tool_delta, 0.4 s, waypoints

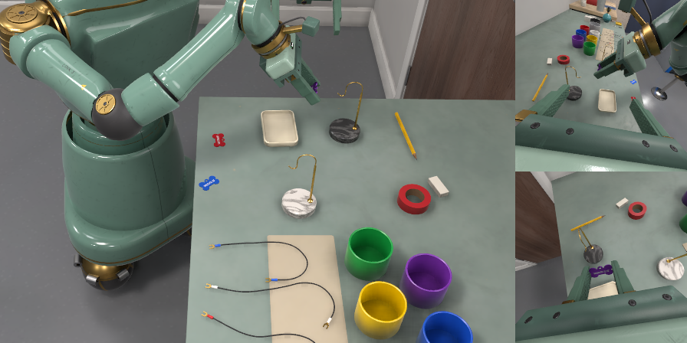R 135 787 957, 62 78 -5, -6 -1 -100, 37. L 126 738 1094, 1 46 -89, -100 0 -1, 110. Camera 919, 3 73 68, 100 -4 0

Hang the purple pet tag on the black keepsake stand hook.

R515472532500501501497 L500500500500500500500
